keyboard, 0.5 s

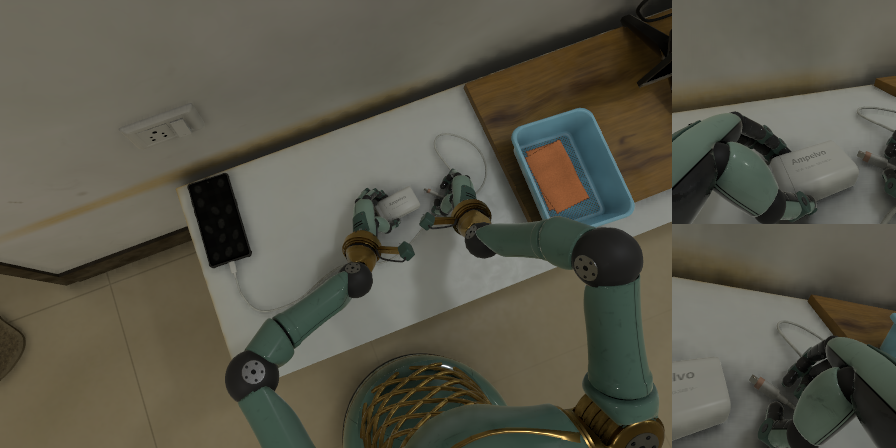R 187 918 260, -34 93 14, 38 0 92, 11, tips 14 23 91, 14 56 91, 5 37 62. L 89 900 228, 59 74 32, 47 0 -88, 38, tips 13 -12 104, 17 -62 105, 4 -63 105. Camera 917, -1 98 22, 100 1 0

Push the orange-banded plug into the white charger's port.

R> x9 thumb 0 3 -1 index 1 -8 0 L> x15
